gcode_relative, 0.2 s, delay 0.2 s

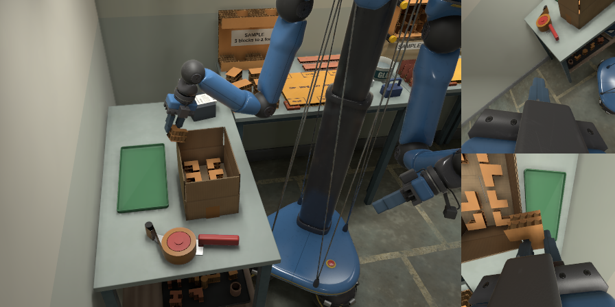R 378 -502 251, 21 -29 -93, 69 -63 35, 23. L 506 188 337, 36 -67 -65, -85 5 -52, 0. Base. Camera 1234 98 1048, -69 -30 -66, -43 90 3

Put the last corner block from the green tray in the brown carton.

T1 G91 G1 X7.7 Y46.0 Z-0.3 A0.3 B-1.4 C-2.8 S20.7
T2 G91 G1 X0.0 Y0.0 Z0.0 A0.0 B0.0 C0.0 S0.1
